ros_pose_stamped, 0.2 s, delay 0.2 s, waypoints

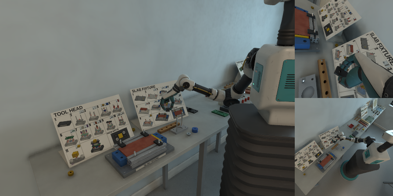R 480 -366 142, 1 0 -100, 99 10 1, 23, tips 15 27 124, 24 65 125, 7 65 125, -10 42 56, -22 42 51. Base. Camera 350 824 664, 21 -91 -35, -98 -21 -4
pose: {position: {x: 0.4801, y: -0.3657, z: 0.1424}, orientation: {x: 0.670, y: 0.743, z: 0.004, w: 0.006}}
gripper: {position: 0.0233}
thumb: {thumb_x: 0.0152, thumb_y: 0.0267, thumb_z: 0.1244}
index: {index_x: 0.0236, index_y: 0.0650, index_z: 0.1252}
middle: {middle_x: 0.0067, middle_y: 0.0650, middle_z: 0.1254}
ring: {ring_x: -0.0100, ring_y: 0.0425, ring_z: 0.0561}
little: {little_x: -0.0218, little_y: 0.0417, little_z: 0.0507}
base: {forward: 0.0000, left: 0.0000, turn_left: 0.000}

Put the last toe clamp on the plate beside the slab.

pose: {position: {x: 0.4800, y: -0.3646, z: 0.1432}, orientation: {x: 0.675, y: 0.738, z: 0.004, w: 0.007}}
gripper: {position: 0.0086}
thumb: {thumb_x: 0.0159, thumb_y: 0.0397, thumb_z: 0.1211}
index: {index_x: 0.0227, index_y: 0.0582, index_z: 0.1234}
middle: {middle_x: 0.0063, middle_y: 0.0581, middle_z: 0.1231}
ring: {ring_x: -0.0095, ring_y: 0.0412, ring_z: 0.0571}
little: {little_x: -0.0213, little_y: 0.0413, little_z: 0.0515}
base: {forward: 0.0168, left: 0.0355, turn_left: 0.205}
